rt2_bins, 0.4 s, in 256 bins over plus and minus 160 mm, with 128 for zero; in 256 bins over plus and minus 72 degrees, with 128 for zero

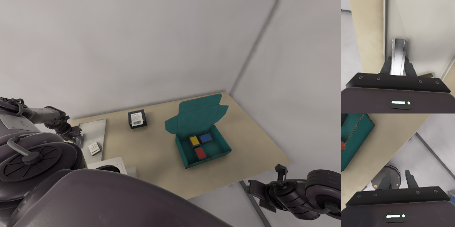R 334 -248 142, 20 0 -98, 0 -100 0, 40. L 186 754 22, -1 0 -100, 67 -74 0, 34. Base. Head 26 49. Camera 124 37 718, 59 29 -75, 43 -90 0

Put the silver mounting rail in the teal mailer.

0 128 128 128 128 128 128 161 129 126 172 128 128 128 252 128 128 128 128 128
